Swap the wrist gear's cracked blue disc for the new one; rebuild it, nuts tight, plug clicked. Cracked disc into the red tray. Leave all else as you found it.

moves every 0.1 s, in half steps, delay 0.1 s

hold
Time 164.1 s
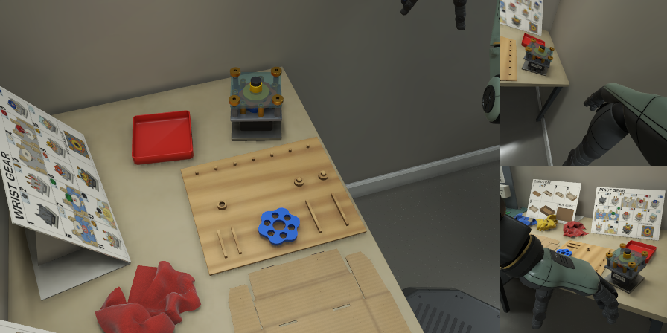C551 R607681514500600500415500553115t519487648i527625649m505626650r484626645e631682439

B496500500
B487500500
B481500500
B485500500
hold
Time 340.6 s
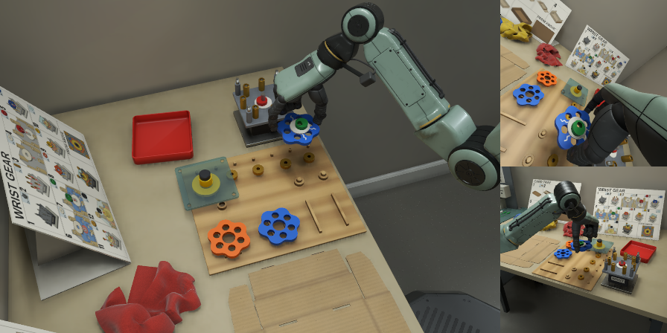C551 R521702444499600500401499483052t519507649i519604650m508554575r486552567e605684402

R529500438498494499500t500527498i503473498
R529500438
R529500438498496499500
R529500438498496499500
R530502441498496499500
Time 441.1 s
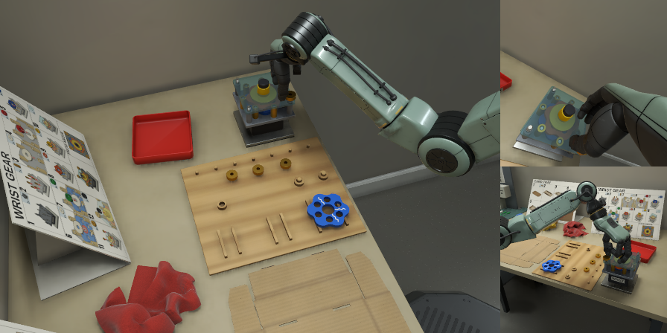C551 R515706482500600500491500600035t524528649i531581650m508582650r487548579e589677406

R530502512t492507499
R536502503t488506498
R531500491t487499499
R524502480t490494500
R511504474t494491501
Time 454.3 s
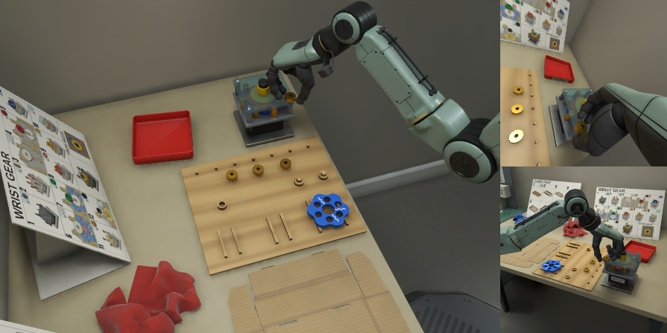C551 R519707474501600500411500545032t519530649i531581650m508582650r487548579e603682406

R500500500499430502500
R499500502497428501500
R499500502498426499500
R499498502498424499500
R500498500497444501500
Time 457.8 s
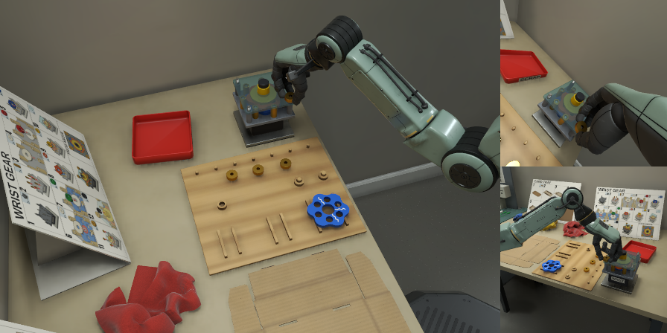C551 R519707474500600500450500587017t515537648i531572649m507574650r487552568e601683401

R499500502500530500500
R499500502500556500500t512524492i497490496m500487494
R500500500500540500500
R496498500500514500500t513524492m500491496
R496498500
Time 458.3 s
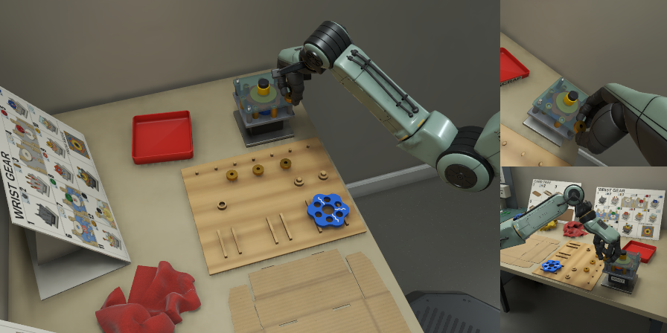C551 R520707474500600500474500597016t516537648i531574649m508571649r487552568e598682400

hold
hold
Rt507512497i499494498m500496498
Rt499500500i500499500m500499500
Rt500499500i500501500m500501500
hold
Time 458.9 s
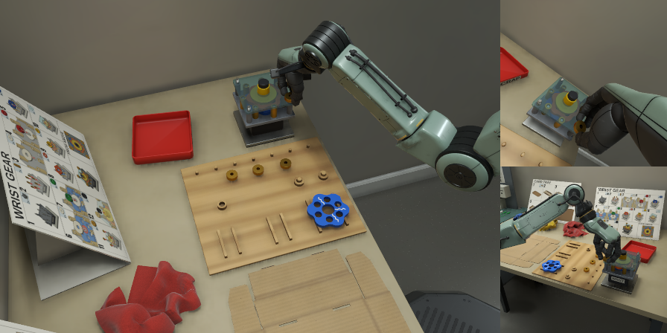C551 R520707474500600500475500597018t515535648i531574649m508572649r487552568e597682400

R497500498t502500500i500501500m500501500
Rt502500500i500502500m500501500
Rt502496500i500505500m500505500r500500501
Rt503492500i500509500m500513500r500498505
Rt504492500m500514500r500499506
Rt503496500m500508500r500499506
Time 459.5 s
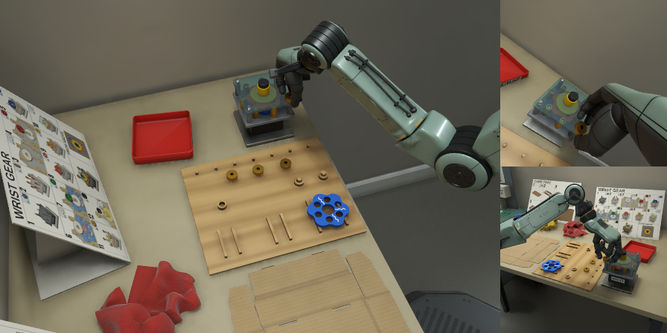C551 R519707474500600500475500597034t517529648i531582649m508581649r487551571e597682400

Rt501500500m500501500r500499506
Rr500498505
Rm500498501r500498504
hold
hold
R496466495500498500500r500500501
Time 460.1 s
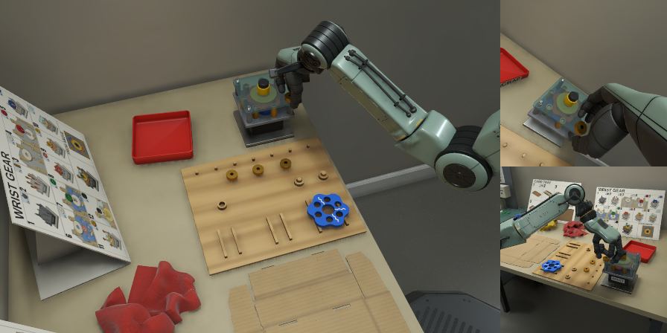C551 R519707474500600500475500597038t519527648i531584649m508585650r487548579e597682400

R490436489500492500500
R471446470500480500500
R454474453498470499500
R447490446498466499500
R447496446500466500500
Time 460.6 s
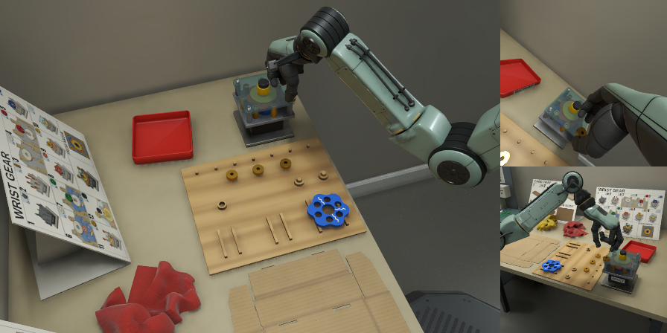C551 R513697468500600500462500592038t519527648i531585649m508585650r487548580e593680401

R447500446500466500500
R448500444499464502500
R448500444499464502500
R447502446499466502500
R447502446499466502500
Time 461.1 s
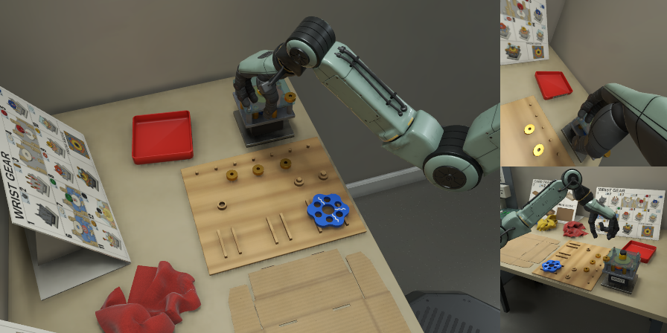C551 R498696452501600500433500574038t519527648i531585649m508585650r487548580e589679398

R448504447499466502500
R456518454499466502500
R467540463499466502500
R480560478499470502500
R493574493499476502500
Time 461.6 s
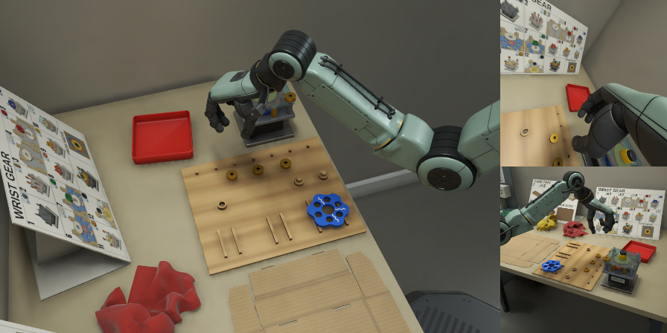C551 R485701439500600500413500549038t519527648i531585649m508585650r487548580e586678397

R500582500499480502500
R503580502499480502500
R503574502499482502500
R502566501500484500500
R502544501500490500500
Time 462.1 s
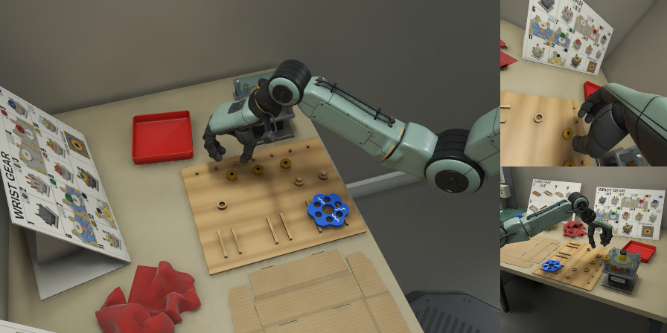C551 R484721437500600500404500529038t519527648i531585649m508584650r487548580e590680397

R501524503501496503500
R502510501
R502502501500500500500
hold
R500500500
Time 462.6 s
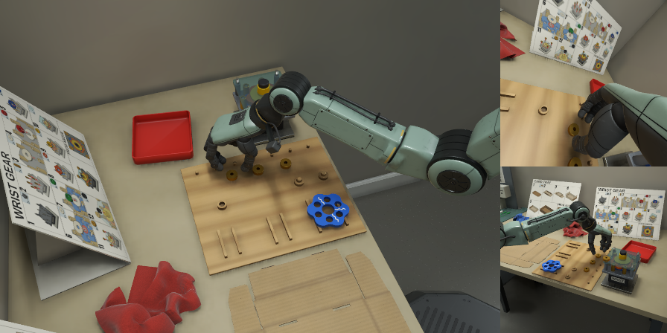C551 R484728438500600500403500524038t519527648i531585649m508584650r487548580e591680397

hold
hold
R498518496
R495536492
R497536493
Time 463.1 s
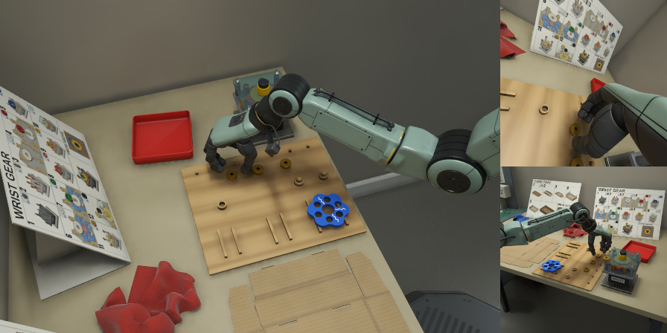C551 R484731437500600500403500524038t519527648i531585649m508584650r487548580e591680397

R498524499
R502512501
R502504501
hold
hold
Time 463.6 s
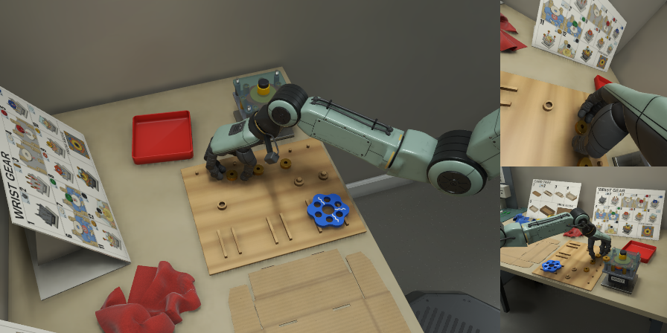C551 R484736437500600500403500524038t519527648i531585649m508584650r487548580e591680397

Rt501503501i500498501m500496500
Rt501504501i500496501m500495500
Rt500505500i500496500m500494500
Rt500506500i500494500m500494500
Rt500506500i500494500m500494500
Rt500505500i500494500m500494500
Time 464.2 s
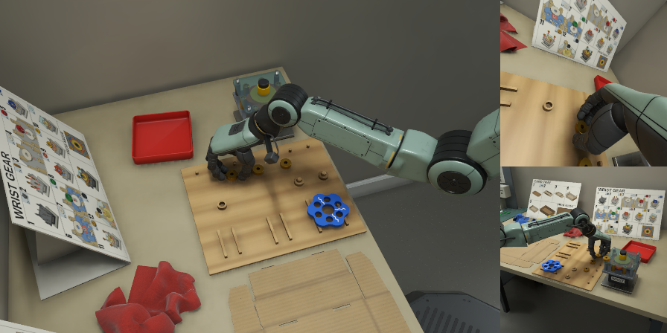C551 R484736437500600500403500524025t519533649i531579650m508577650r487548580e591680397

Rt500505500i500493500m500494500
Rt500502499i500494499m500500499
Rt500505498i499498499m500497498
Rt501513496i498496498m500494497r500500498
Rt501517495i498495498m500492497r500500496
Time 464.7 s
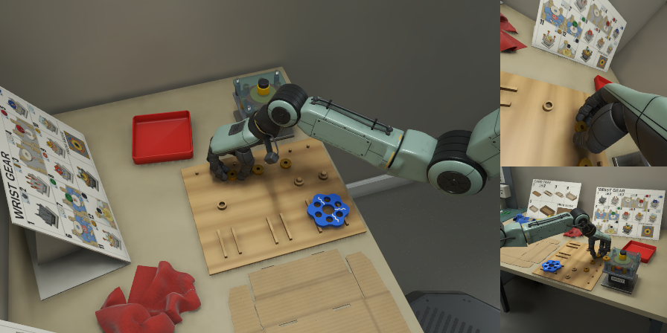C551 R484736437500600500403500524020t519535649i531573650m508574650r487548580e591680397

Rt501516496i499493498
Rr500500496
R500486500500498500500t501514497r500500497
R500460500500494500500r500500497
R500438500500492500500r500501497
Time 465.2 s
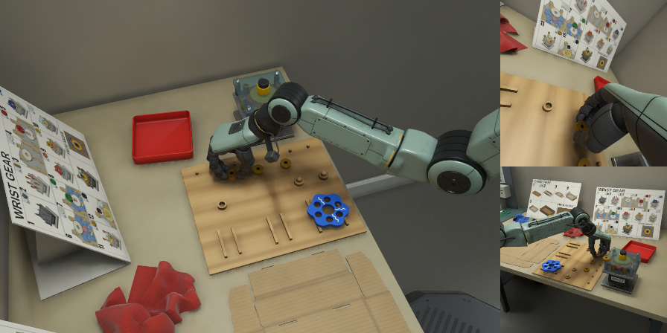C551 R484733437500600500403500523018t520536649i531574650m508574650r487548574e591680397

R500428500500490500500t501515496r500501497
R500422500500490500500t501517495i498492498m499491497r500501497
R500420500498490499500t501519494i498491497m499490496r500501497
R500422500498488499500t501520494
R499422502500488500500i499490497r500501498
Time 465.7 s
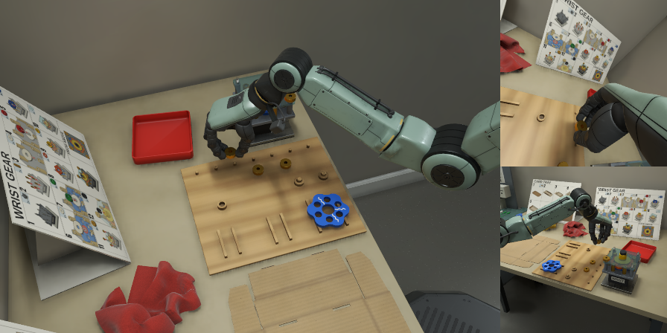C551 R484713437499600500401499514017t520537649i531574650m507573650r487550569e589679399

R499426516499486497500r500502498
R502434539499482497500
R502454565498478499500
R506480586498476499500
R505494598500476500500
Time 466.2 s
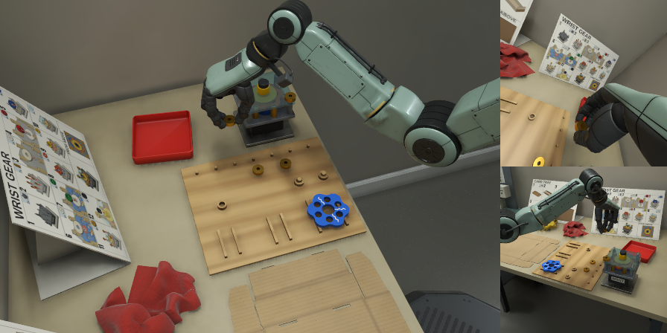C551 R484697447500600500400500497017t520537649i532573650m507573650r487552567e582672408

R506498600500476500500
R506498596500478500500
R505498590500478500500
R505500583500480500500
R506498574501484503500
